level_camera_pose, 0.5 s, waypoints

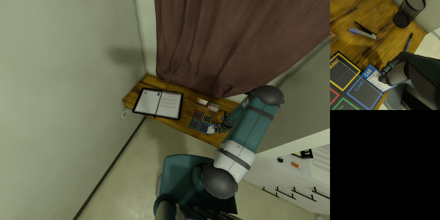R 435 883 411, -49 80 33, 74 59 -32, 0, tips 15 38 124, 21 53 126, 4 53 126. Base. Camera 1735, 0 82 57, 100 0 0
R609721353451580533574559468000t500500500i500500500m500500500 B500500500

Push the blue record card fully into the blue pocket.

R609721353451580533574559468014t500494500i500508500m500509500
